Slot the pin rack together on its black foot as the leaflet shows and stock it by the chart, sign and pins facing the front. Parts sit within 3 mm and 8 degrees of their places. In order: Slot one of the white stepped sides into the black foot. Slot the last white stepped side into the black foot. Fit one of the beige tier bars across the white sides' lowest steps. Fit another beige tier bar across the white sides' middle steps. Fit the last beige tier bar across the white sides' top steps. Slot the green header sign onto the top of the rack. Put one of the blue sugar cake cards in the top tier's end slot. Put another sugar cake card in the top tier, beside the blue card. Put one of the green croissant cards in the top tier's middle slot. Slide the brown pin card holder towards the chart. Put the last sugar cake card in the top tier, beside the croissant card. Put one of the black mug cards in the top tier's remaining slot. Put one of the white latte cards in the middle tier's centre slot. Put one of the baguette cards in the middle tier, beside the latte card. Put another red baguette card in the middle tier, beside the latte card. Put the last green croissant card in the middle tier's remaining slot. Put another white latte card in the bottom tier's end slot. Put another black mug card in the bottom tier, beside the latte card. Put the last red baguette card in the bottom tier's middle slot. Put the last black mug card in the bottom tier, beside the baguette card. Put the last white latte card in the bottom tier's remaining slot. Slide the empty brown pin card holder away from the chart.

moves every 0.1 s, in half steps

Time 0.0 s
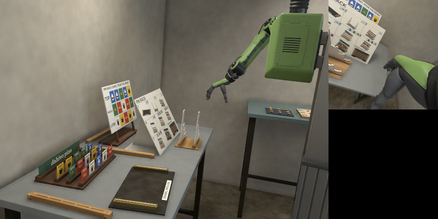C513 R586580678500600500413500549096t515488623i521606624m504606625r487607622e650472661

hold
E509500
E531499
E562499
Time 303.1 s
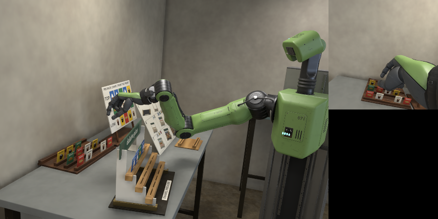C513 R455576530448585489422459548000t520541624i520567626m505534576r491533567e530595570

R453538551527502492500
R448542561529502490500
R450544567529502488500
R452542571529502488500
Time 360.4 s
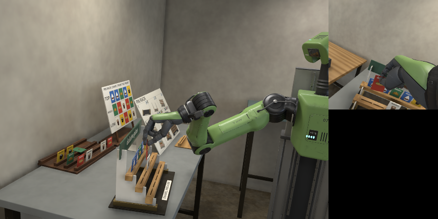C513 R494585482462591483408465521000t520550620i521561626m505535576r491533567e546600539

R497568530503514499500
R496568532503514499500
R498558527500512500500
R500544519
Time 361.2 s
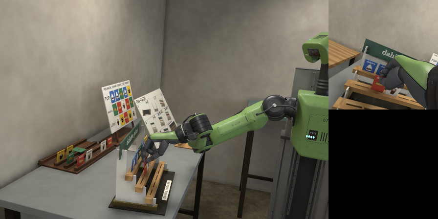C513 R494603490460591488411465530000t520550620i521561626m505535576r491533567e548604553

hold
R501500498
R501502498
R501506498
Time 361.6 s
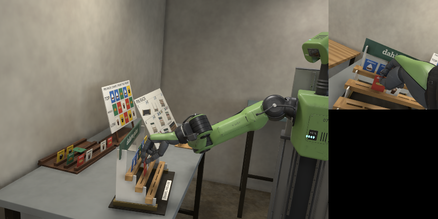C513 R494604490461591488411466530000t520550620i521561626m505535576r491533567e548604552

R502508501
R502508501
R502506501
R500506500
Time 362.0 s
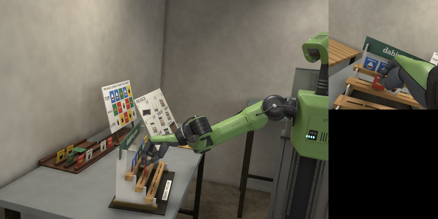C513 R494606490461591488411466530000t520550620i521561626m505535576r491533567e549605553

hold
hold
hold
hold
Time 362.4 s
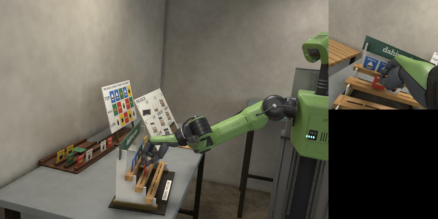C513 R494606490461591488411466530000t520550620i521561626m505535576r491533567e549605553

hold
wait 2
Rt502492503i500506500
Rt503487505i500508500
Rt504482506
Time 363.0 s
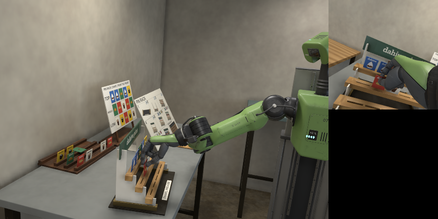C513 R494606490461591488411466530000t522543623i521566625m505535576r491533567e549605553

Rt500493502i500504500
Rt498502499i499500500
Rt497506498i500499500
hold
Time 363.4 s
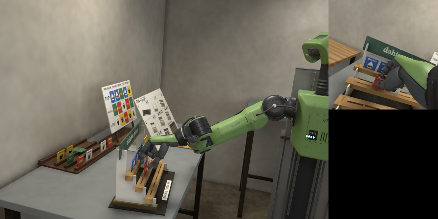C513 R494606490461591488411466530000t521539624i521568626m505535576r491533567e549605553

Ri500499500
Rt499501500
hold
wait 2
R502488501
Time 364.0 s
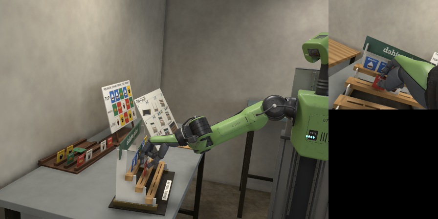C513 R494606490461591488411466530000t520541624i521567626m505535576r491533567e549605553

R502476501
R501468498
R499464497501500503500
R493450496500492513500
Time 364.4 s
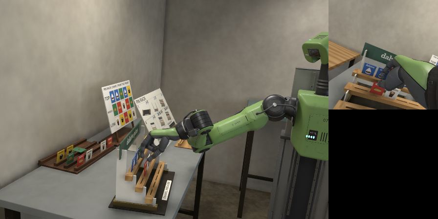C513 R493598489459590487411464529000t520541624i521567626m505535576r491533567e547603551

R486436491499484523500
R485430489497480529500
R486430485499480531500
R488428484499478529500
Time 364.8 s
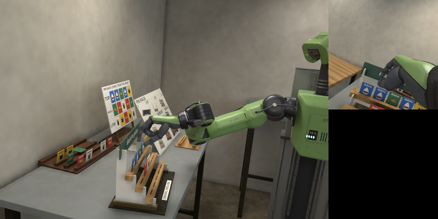C513 R489583487443580480418446517000t520541624i521567626m505535576r491533567e544597556

R488428484499480529500
R488426484499480531500
R488426484501480532500
R488424484501480530500
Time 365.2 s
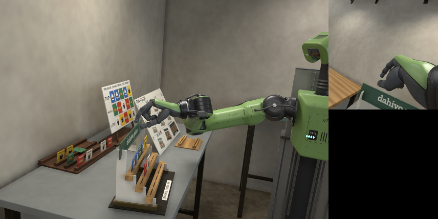C513 R486566483431566470430429505000t520541624i521567626m505535576r491533567e542588562

R486422483501480530500
R486420483501478530500
R488418484501478530500
R490416484501478530500
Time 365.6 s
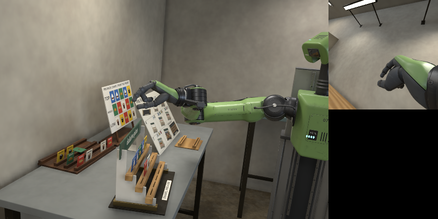C513 R483548479424550459448415494000t520541624i521567626m505535576r491533567e540577568

R490416486502478528500
R489416488502476528500
R491416489502476526500
R496426492501478523500
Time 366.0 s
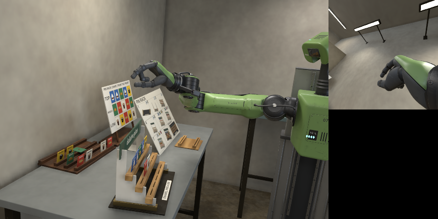C513 R481530476423536447467407485000t520541624i521567626m505535576r491533567e540564573

R497442495501484517500
R499468497501490511500
R500488500
hold
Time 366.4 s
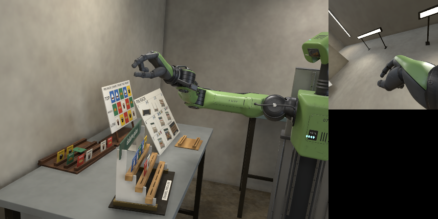C513 R481524476424531443474405482000t520541624i521567626m505535576r491533567e541560575

R500500500
Rt500490501i500509500
Rt501480501i500511500
Rt501479501i500511500
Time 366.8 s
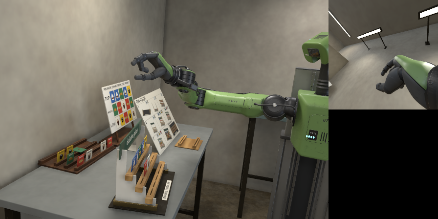C513 R481524476424531443474405482014t520527625i521577626m505535576r491533567e541561574

Rt500483500i500507500
hold
hold
hold
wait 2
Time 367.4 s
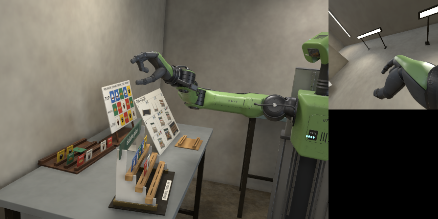C513 R481524476424531443474405482029t520514625i521582626m505535576r491533567e541561574

hold
B503500497
B512500487
B526499472
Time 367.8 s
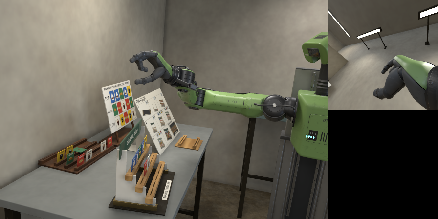C513 R479523475424531443474405483029t520514625i521582626m505535576r491533567e540561573

B539498453
R493504496 B549497440
B556496434
B561495430
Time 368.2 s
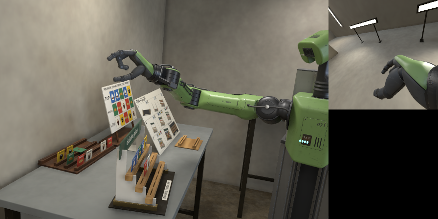C513 R459524486416531456472405487029t520514625i521582626m505535576r491533567e536561573

R500500500500500500500 B562494429
B560494433
B555495442
B546496454
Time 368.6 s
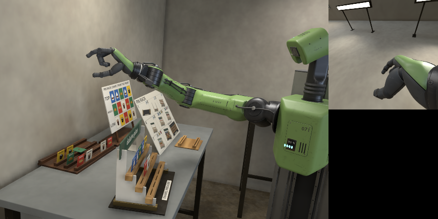C513 R440524504409531473470405493029t520514625i521582626m505535576r491533567e532560576

B535497465
R504498502 B522497479
R506498501 B510498494
B512498501
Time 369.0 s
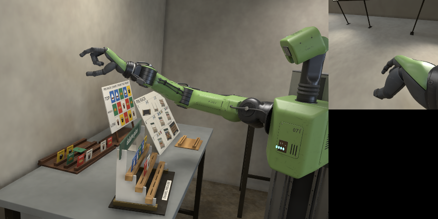C513 R434524510408531478469405494029t520514625i521582626m505535576r491533567e529561576

B525498500
B538498500
B541498502
R495504495 B533498503
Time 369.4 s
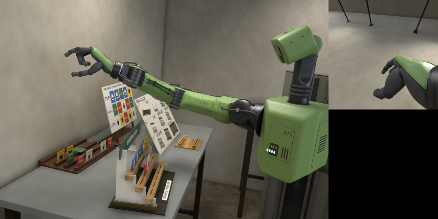C513 R422525502407532480469405495029t520514625i521582626m505535576r491533567e520561568

B517498504
hold
hold
hold
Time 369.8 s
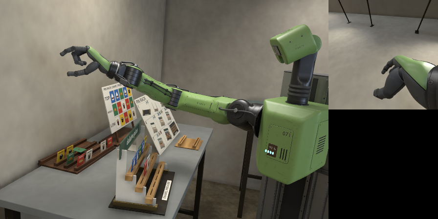C513 R421524499407531478470405495029t520514625i521582626m505535576r491533567e515561564

hold
hold
R502498500
hold
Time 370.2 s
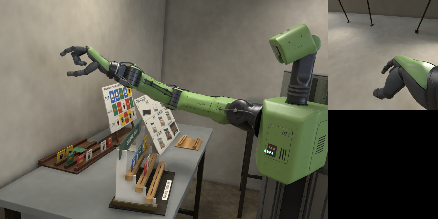C513 R421524499407531479470405495029t520514625i521582626m505535576r491533567e516561565

hold
hold
B500500500
B504500500
B509500500
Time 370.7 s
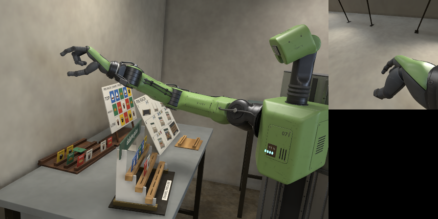C513 R421524500407531479470405495029t520514625i521582626m505535576r491533567e516561565

B510500503
hold
hold
hold
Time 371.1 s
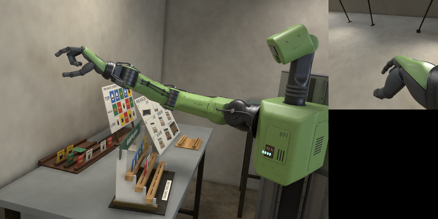C513 R418524496407531478469405494029t520514625i521582626m505535576r491533567e513561562

hold
hold
hold
hold
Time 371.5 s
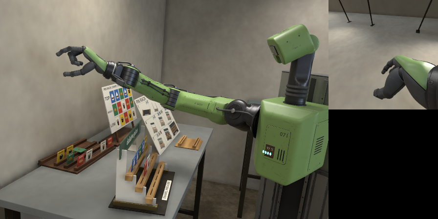C513 R418524497407531479469405495029t520514625i521582626m505535576r491533567e513561563

hold
hold
hold
R487520508508504497500
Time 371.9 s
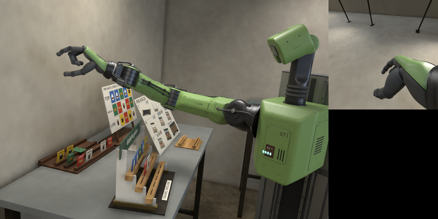C513 R419524498407531479469405495029t520514625i521582626m505535576r491533567e514561563

R472542516517508494500
R461560523525508491500
R457568528527508489500
R458572532529506488500
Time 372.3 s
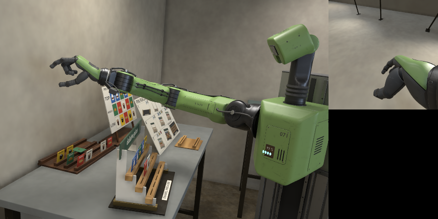C513 R411536503409539490463409481029t520514625i521582626m505535576r491533567e514560563

R458572533529502488500
R458572535527498489500
R460570535523492489500
R466564534521488489500
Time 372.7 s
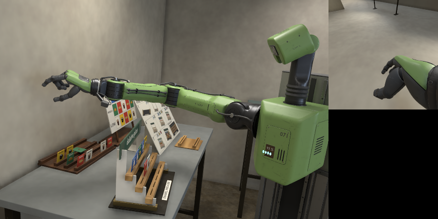C513 R402552511412548497457418463029t520514625i521582626m505535576r491533567e514558564

R472558532519484490500
R480552531515482490500
R486546530511482491500
R492540529509482489500
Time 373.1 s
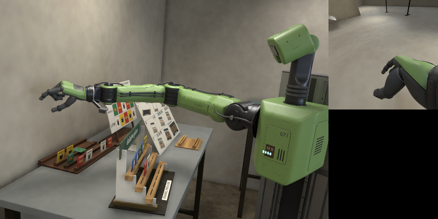C513 R397564517416554492457426448029t520514625i521582626m505535576r491533567e514556563

R498538531509480489500
R502540534509480491500
R507544537511480491500
R511548543513482488500
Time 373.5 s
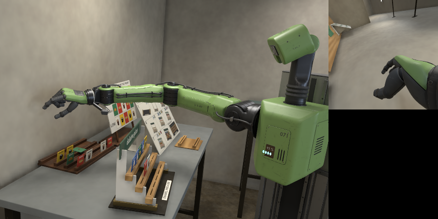C513 R397573525422561484460433437029t520514625i521582626m505535576r491533567e514556563

R516552546512482486500
R521558552516484486500
R521564558518488486500
R519564558523490487500
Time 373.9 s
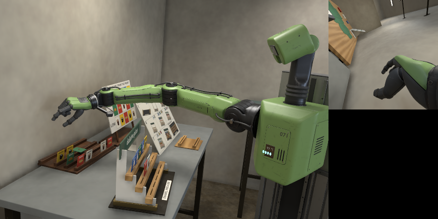C513 R401586536431570483463445425029t520514625i521582626m505535576r491533567e513556563

R521568556525494489500
R521568556525496489500
R523564558525496489500
R525568557527496489500
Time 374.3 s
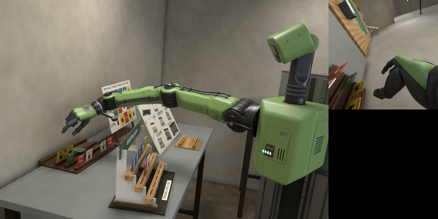C513 R407602549437578494462463415029t520514625i521582626m505535576r491533567e513557562

R525568555529496490500
R525566555529496490500
R527562555529498490500
R529556551527498491500
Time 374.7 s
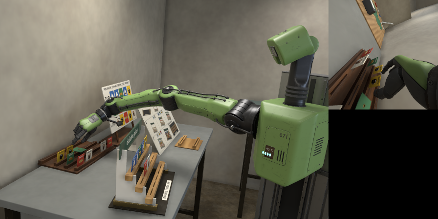C513 R412617562443582509463484408029t520514625i521582626m505535576r491533567e513560562

R526548543525496491500
R518536532519496494500
R511520521512498497500
hold
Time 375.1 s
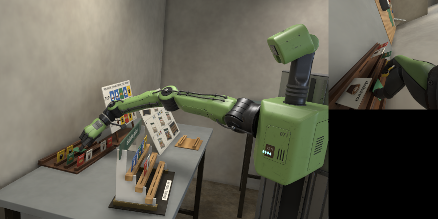C513 R417625570446582519465499406029t520514625i521582626m505535576r491533567e513560562

R502500502502500498500
hold
hold
R494510501503502510500
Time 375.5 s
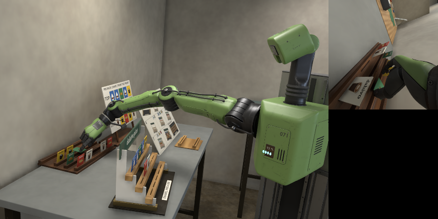C513 R417625570447582520465500406029t520514625i521582626m505535576r491533567e512560562

R488520503506502517500
R488520503506502517500
R490516501506502515500
R490516501506502515500
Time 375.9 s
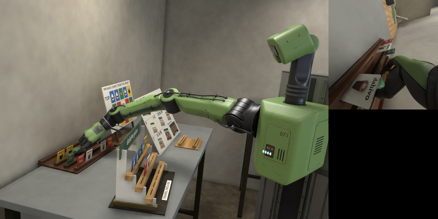C513 R414628571438574524464500407029t520514625i521582626m505535576r491533567e515564564

R490514503506502515500
R494508503503500510500
R498502500502500504500
hold
